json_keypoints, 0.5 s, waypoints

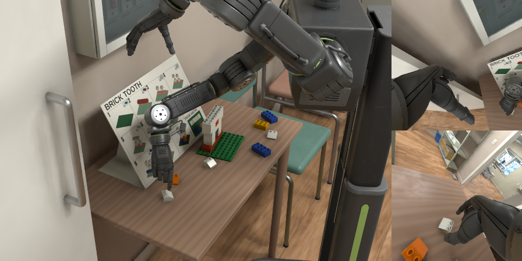R 453 -2 60, -1 0 -100, -27 96 0, 33, tips 13 8 105, 12 71 105, 5 37 62, -8 33 56, -18 33 50. L 472 54 518, 0 0 -100, -100 0 0, 81, tips 13 10 103, 18 -89 104, 3 -90 105, -11 -90 102, -24 -88 86. Base. Camera 258 1225 1058, 7 -83 -55, -100 -9 0
{"right": {"points": [453.5, -1.8, 179.9, 459.7, -27.2, 59.9, 445.5, 23.4, 60.0], "thumb": [12.6, 8.4, 104.8], "index": [12.3, 70.7, 104.8], "middle": [5.3, 36.6, 62.3], "ring": [-8.0, 33.4, 55.8], "little": [-18.3, 33.0, 49.9]}, "left": {"points": [472.4, 54.2, 638.0, 421.9, 54.3, 518.1, 522.5, 54.5, 518.0], "thumb": [12.6, 10.4, 103.3], "index": [17.7, -89.0, 104.2], "middle": [3.3, -89.5, 105.2], "ring": [-10.5, -90.1, 102.1], "little": [-23.6, -87.9, 85.7]}, "base": [0.0, 0.0, 0.000]}

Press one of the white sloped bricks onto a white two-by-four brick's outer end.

{"right": {"points": [457.8, 8.5, 158.8, 466.9, -16.4, 38.9, 448.9, 32.9, 38.8], "index": [12.3, 70.5, 104.8], "middle": [5.3, 36.6, 62.4], "ring": [-8.0, 33.4, 55.9], "little": [-18.2, 33.0, 50.0]}, "left": {"points": [471.7, 53.8, 638.2, 421.2, 53.9, 518.3, 521.8, 54.0, 518.1]}, "base": [0.0, 0.1, 0.000]}
